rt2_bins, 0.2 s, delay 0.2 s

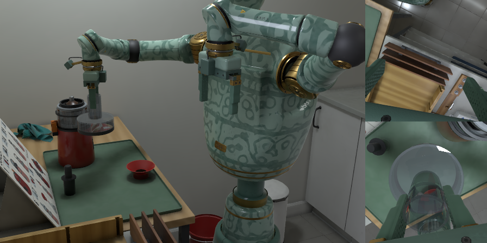R 433 -353 289, 0 1 -100, -53 -85 -1, 47. L 344 229 433, 0 0 -100, 0 100 0, 110. Base. Camera 1003 1070 775, -52 -78 -35, -84 55 1

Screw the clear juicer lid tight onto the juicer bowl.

0 131 116 154 127 127 175 169 128 128 128 128 128 128 0 128 128 128
